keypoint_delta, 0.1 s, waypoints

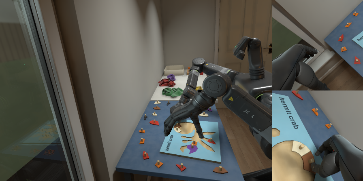R 218 592 1046, -2 100 1, -98 -2 -19, 12, tips 15 28 124, 15 65 125, 7 44 67, -10 40 59, -21 39 54. L 140 357 543, 0 100 0, 89 0 -45, 96, tips 15 12 123, 21 -106 124, 4 -106 125, -13 -107 122, -28 -104 102. Base. Camera 639, -3 30 95, 99 11 0

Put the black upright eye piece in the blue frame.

R479480520498500499506500501t500500500i500500500m499498504r500500501l500500502 L500499500501501501500501499 B500500500
